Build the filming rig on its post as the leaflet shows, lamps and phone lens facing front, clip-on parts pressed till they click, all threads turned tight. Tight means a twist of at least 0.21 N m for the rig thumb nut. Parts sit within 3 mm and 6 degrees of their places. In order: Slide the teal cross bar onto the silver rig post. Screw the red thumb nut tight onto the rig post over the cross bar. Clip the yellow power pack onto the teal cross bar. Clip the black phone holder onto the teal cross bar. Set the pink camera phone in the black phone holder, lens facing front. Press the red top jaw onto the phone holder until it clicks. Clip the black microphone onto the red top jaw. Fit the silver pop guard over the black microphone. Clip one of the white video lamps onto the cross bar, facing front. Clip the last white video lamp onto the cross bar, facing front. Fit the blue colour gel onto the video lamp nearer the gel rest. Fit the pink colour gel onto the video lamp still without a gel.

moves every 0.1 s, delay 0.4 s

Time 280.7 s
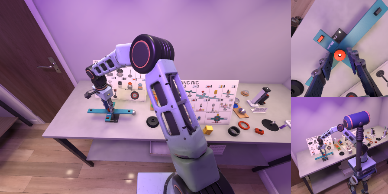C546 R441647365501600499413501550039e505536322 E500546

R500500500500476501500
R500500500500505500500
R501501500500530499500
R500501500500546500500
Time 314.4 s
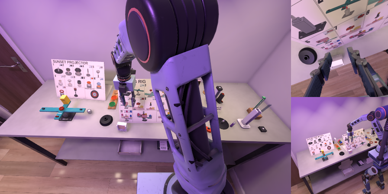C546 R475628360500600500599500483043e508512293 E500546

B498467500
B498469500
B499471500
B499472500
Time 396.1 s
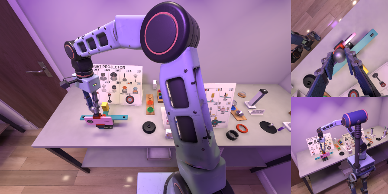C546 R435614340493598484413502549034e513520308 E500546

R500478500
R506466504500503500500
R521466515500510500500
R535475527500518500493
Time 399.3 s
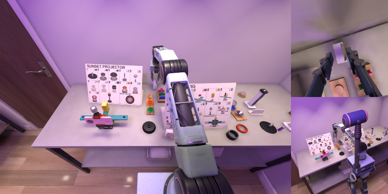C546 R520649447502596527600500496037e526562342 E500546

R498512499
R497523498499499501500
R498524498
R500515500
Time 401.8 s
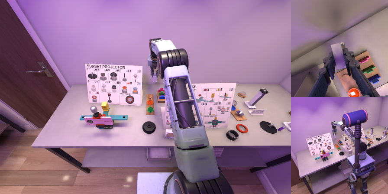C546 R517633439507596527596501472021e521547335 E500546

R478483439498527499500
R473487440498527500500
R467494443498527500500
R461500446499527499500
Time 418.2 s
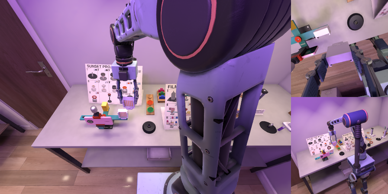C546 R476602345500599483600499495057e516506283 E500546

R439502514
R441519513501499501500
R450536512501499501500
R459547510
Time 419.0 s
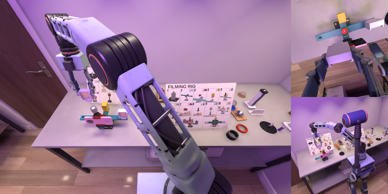C546 R423600354501599483600499499057e485532304 E500546

R494530503
R498522502
R500512501
hold
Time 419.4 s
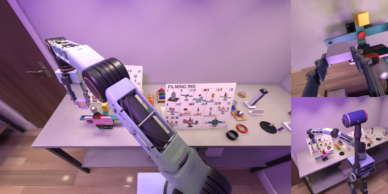C546 R410620356501599484600499500057e475547309 E500546

hold
hold
R490505494499499500500
R481510489
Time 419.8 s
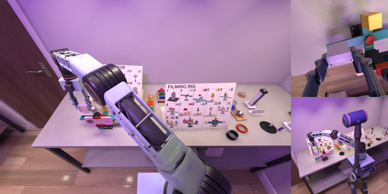C546 R408630357500599484600500500057e474551310 E500546

R483514490499500500500
R491513495
R497510498
R499506499
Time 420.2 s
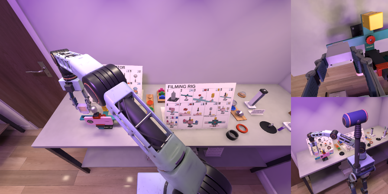C546 R407631356500599483600500501057e472552310 E500546

R500504500
R500505500
R500504500
hold
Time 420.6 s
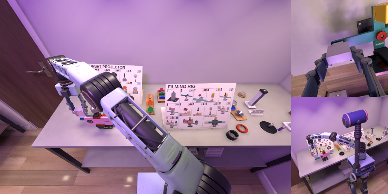C546 R402637353500598483600500501057e470557310 E500546

hold
hold
R500502500
R500504500
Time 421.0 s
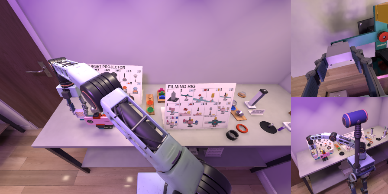C546 R402638353500598483600500501057e470558310 E500546

R500506500
R500508500
R500510500
R500513500
R500515500
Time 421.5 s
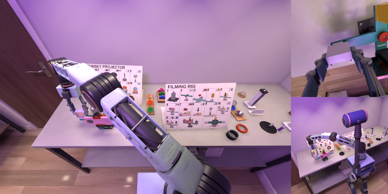C546 R402639353500598483600500501057e469558310 E500546

R500517500
R500519501
R500521501
R499502501
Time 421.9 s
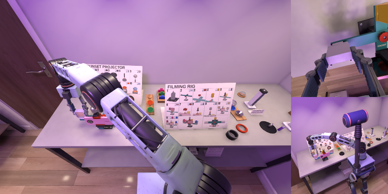C546 R402639353500599483600501501057e469558311 E500546

hold
hold
hold
hold
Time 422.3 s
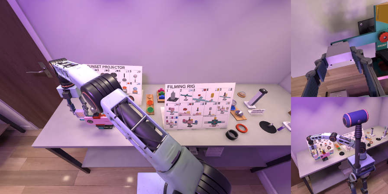C545 R401639354500598483600501501057e469559311 E500546

hold
R500500500
hold
hold
hold
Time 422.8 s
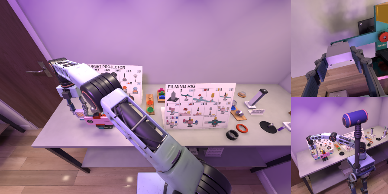C546 R402639353500598482600500501057e469558311 E500546

R500500500500500500515
hold
hold
hold
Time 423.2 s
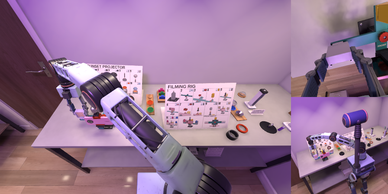C546 R402639353500598482600500501057e470558310 E500546

R500498500
R501483501500501500500
R506468503500503499460
R526470510500507499460
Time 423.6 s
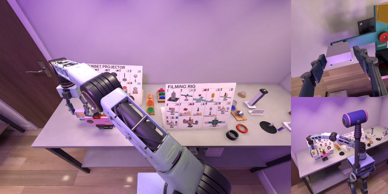C546 R402639353500598482600500501072e470558310 E500546

R547481519500512499460
R559490524500516498460
R561496525500518498472
R561498524500519498500
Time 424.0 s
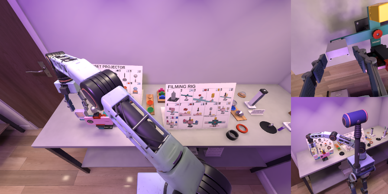C546 R404630354500598483600500497065e471555310 E500546

R562498524500520497500
R562498524501520497500
R561498525501520497500
R561498525501521497500
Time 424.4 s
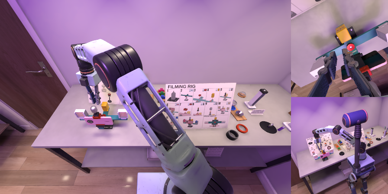C546 R430626364498599483596498472018e484538310 E500546

R562498525501522497500
R563498526502523497500
R563498525502523496500
R562499525502522496500
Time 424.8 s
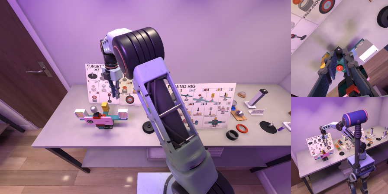C546 R457625376496599485583495444018e496530311 E500546

R561500525503521497500
R562503525503521497500
R563506525503521497500
R560510524503519498500
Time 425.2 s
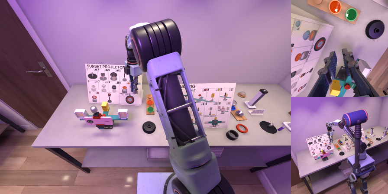C546 R484625387496599489558494419018e506527313 E500546

R557515523503518498500
R548524520503516498500
R536532515502513498500
R522535509502510498500
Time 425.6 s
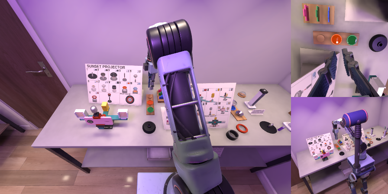C546 R511626398497600494529496404018e514528318 E500546

R511534505502508498500e495514509
R503529502502505499500
R500522500502503499500
R500512499
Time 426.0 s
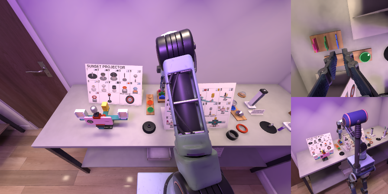C546 R531638406498600498507498400018e520535326 E500546

hold
hold
R500500500
R500502500
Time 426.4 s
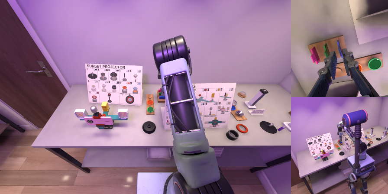C546 R532649407500600500499500400018e519540330 E500546

R500508500500499500500
R500514499500498500500
R500514499
R500510499
hold
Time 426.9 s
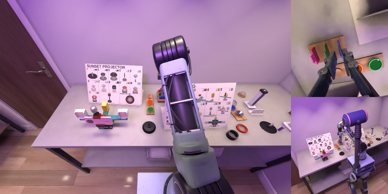C546 R532650407500600500499500400018e518540330 E500546

R500501500
hold
R500500500500500500483
hold
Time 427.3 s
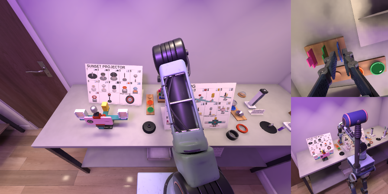C546 R532655406500600500501500400018e518542331 E500546

hold
hold
hold
hold
hold
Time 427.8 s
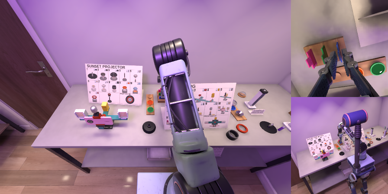C546 R532655406500600500501500400012e518542331 E500546

hold
hold
hold
R500482500
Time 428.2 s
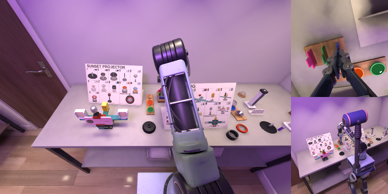C546 R532655406500600500501500400002e518542331 E500546

R500463500
R500451500
R499450499
R495451495
R488453489
R477463480
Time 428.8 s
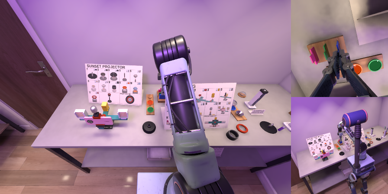C546 R532647406500600501501501400002e519538329 E500546

R469474473
R464484468
R462490466
R461495466
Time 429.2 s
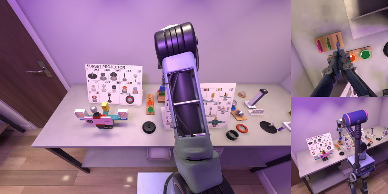C546 R530626404500600501501501400002e518529321 E500546

R461497465
R460498465
R460499465
R461499465
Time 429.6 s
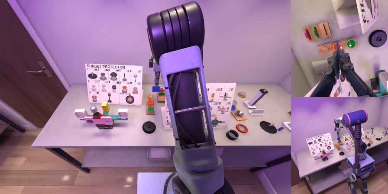C546 R515617391500600501501501400002e513519307 E500546

R462498466
R462498466
R464499468
R468499472
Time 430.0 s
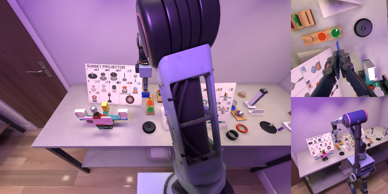C546 R498616375500600501501501400002e510513294 E500546

R473499477
R479499481
R485499486
R491500492
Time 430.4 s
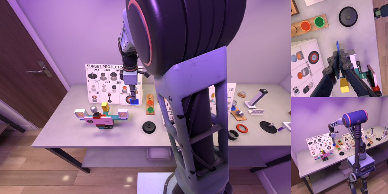C546 R481616360500600501501501400002e509509285 E500546

hold
hold
hold
R492502500
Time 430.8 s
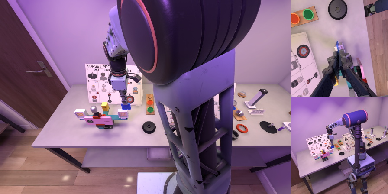C546 R472615351500600500501500400002e508508281 E500546

R485506500
R486508500
R492509500
R498508500
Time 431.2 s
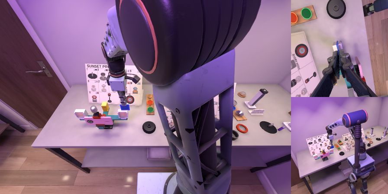C546 R471615351500600500501500400002e508508280 E500546

R500507500
R500506500
R500506500
hold
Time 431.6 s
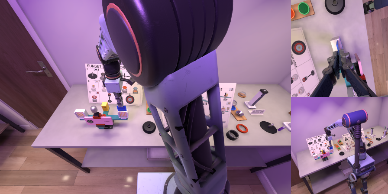C546 R466618351501600500501500400002e505510282 E500546

hold
hold
R500508500
R500517500
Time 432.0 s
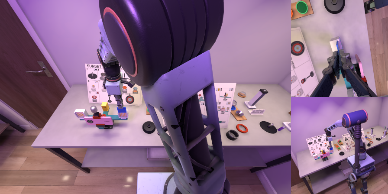C546 R466621351500600500501500400002e504510283 E500546

R500520500500499500500
R500519500
R500515500
R500511500
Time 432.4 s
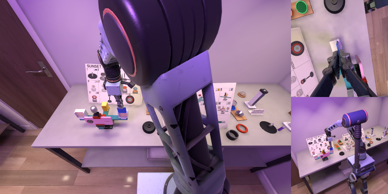C546 R466623351500600500501500400002e503511284 E500546

hold
R500501500
hold
hold
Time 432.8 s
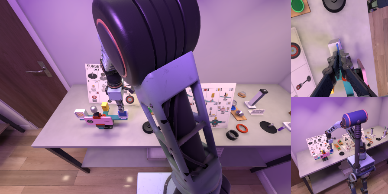C546 R466631351500600500502500400002e500513286 E500546

R500501500
R500502500
hold
hold
R500500500
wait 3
R500500500500500500511
hold
hold
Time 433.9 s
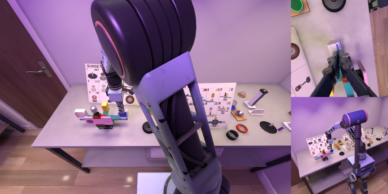C546 R466632351500600500502500400002e500513286 E500546

hold
R501494501
R504479504
R512471513
R526481529500501500500
